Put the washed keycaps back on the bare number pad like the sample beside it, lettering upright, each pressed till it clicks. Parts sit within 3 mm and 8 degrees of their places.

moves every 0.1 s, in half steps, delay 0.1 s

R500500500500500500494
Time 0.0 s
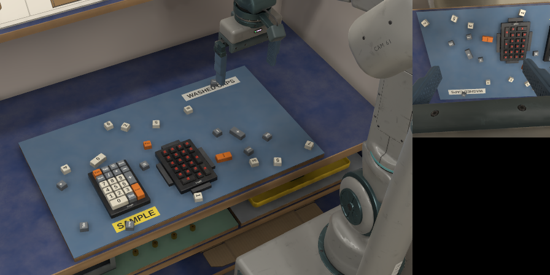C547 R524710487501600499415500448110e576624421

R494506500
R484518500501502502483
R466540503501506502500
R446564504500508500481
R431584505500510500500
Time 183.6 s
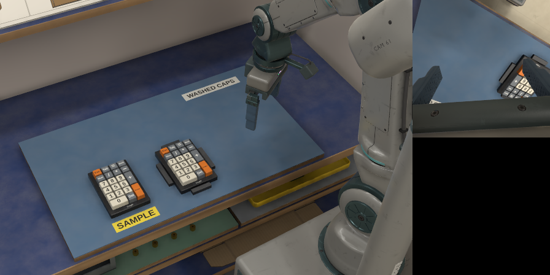C547 R536741492500600500454500411110e569626432

R500500500
hold
hold
hold
hold
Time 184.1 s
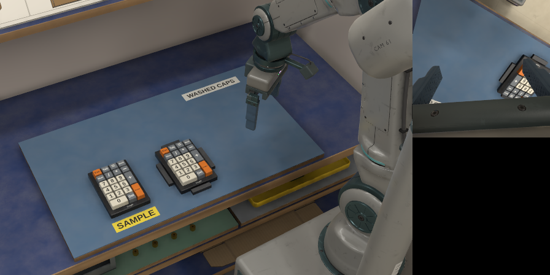C547 R536741492500600500453500412110e569626432

hold
hold
hold
hold
hold
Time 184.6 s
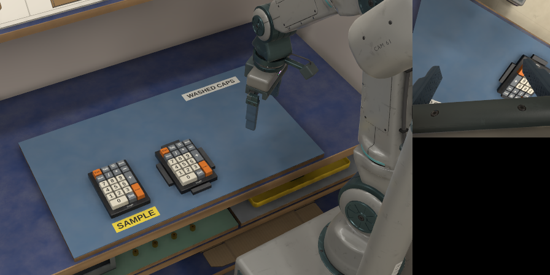C547 R536741492500600500453500412110e569626432

done
